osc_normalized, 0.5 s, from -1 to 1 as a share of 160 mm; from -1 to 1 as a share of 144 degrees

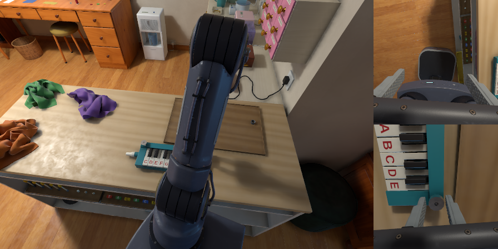R 91 -476 840, 0 1 -100, 32 -95 -1, 34. L 375 43 1174, 0 0 -100, 0 -100 0, 110. Base. Head -68 52. Camera -1 -71 1536, 23 -57 -79, -93 -37 0

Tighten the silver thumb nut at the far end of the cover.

[-0.002, -0.001, -0.001, -0.001, 0.000, 0.261, 0.38, 0.000, 0.000, 0.000, 0.000, 0.000, 0.000, -1.00, 0.000, 0.000, 0.000, 0.000, 0.000]
